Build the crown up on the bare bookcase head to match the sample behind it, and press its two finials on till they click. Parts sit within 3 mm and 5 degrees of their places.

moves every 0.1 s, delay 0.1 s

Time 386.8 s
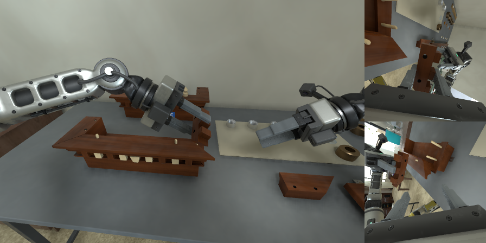C534 R546567322420559507553565555076e622543254 L510559327582557491556418493039e402538302 E506534

R526522501512486478500 L503513515502500519500
R527521501511485478500 L502513515502500519500
R528521500510484479500 L502513516502500520500
R528521500509483479500 L502512515502499520500
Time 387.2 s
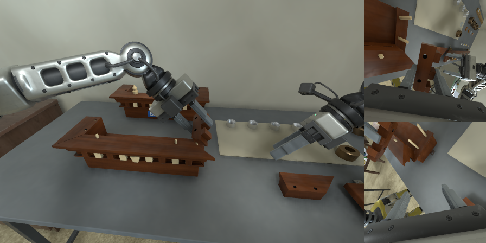C534 R558576322442582505555534576076e622542256 L511565334562578493578438491039e414529307 E506534

R528521500507482479500e498493506 L502512515503499519500
R528520500506481479500e497494507 L501512516503500519500
R528519500505481479500 L500511516502500519500
R528519500503481479500 L501511515502500519500
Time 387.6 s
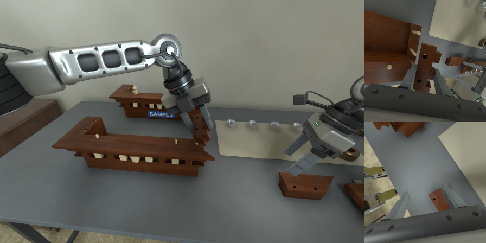C534 R570585322470595502537510592076e621540258 L512570341536593496593464490039e430523311 E506534

R526517500502482481500 L501511514502500518500
R522514500501485485500 L501511514502500516500
R515510500500489489500 L500510511502500513500
R509506500500493493500 L500509507502500509500
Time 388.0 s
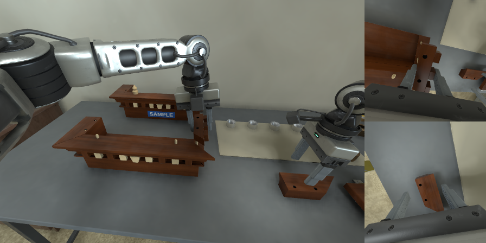C534 R581592322495600500514500599076e620540260 L512575347510599498599489489039e445521311 E506534

R504503500500497496500 L500507504501500505500
L500505501500500502500
hold
hold
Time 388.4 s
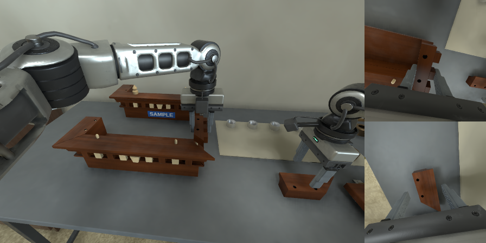C534 R583594322500600500510500600076e620541260 L512578349503600500599497489039e448522311 E506534

hold
L500501500
L500504501
L500505501
L501505500
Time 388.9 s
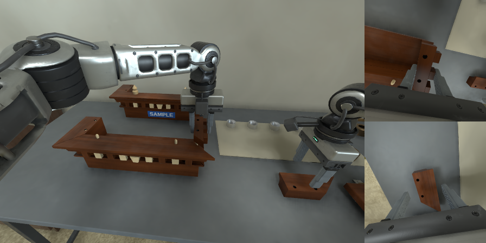C534 R583593322500600500510500599076e620541260 L512579349504600500599496489039e448522311 E506534

L501506500
L501506500
L501508500
L501506500
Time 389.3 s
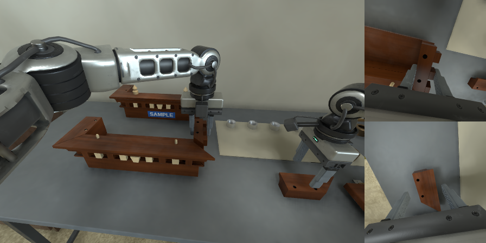C534 R583593322500600500510500599076e620541260 L512581349503600500599497489039e449524312 E506534

L501505500
L501505500
L501506500
L501506500
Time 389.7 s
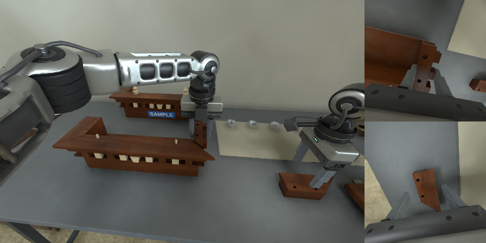C534 R583593322500600500510500599076e620541260 L512584349503600500599497489039e448525312 E506534

L501506500
L501506500
L501506500
L501506500
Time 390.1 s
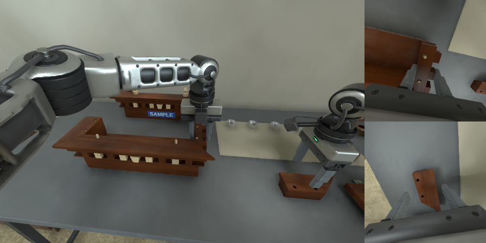C534 R583593322500600500510500599076e620541260 L512586349503600500599497489039e448526312 E506534

L501505500
L501505500
L501506500
L501506500
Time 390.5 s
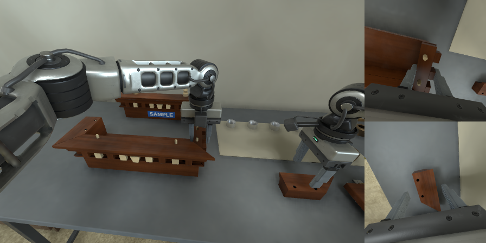C534 R583593322500600500510500599076e620541260 L512589349503600500599497489039e448527312 E506534

L501506500
L501506500
L501506500
L501505500
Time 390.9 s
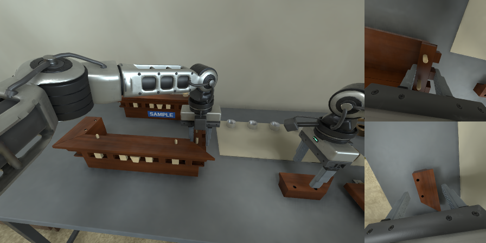C534 R583593322500600500510500599076e620541260 L512592349503600500599497489039e448529313 E506534

L501505500
L501505500
L501504500
hold
